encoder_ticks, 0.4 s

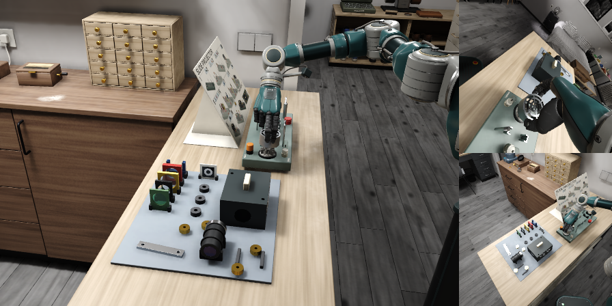R joints 91 131 -103 96 127 -73 -90, 167 -549 114, 2 0 -100, 71 71 1, 55, tips 15 12 125, 24 81 126, 7 83 125, -10 43 56, -22 42 51. Torso joints 766. Base. Camera 969 303 695, -53 -69 -49, -80 60 2
3080,3534,877,3141,3490,1217,1029,55,15,12,125,24,81,126,7,83,125,-10,43,56,-22,42,51,766,0,0,2048

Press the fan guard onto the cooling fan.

3082,3531,867,3139,3488,1224,1026,41,16,29,123,23,72,125,7,73,123,-11,44,55,-22,42,51,766,0,0,2048
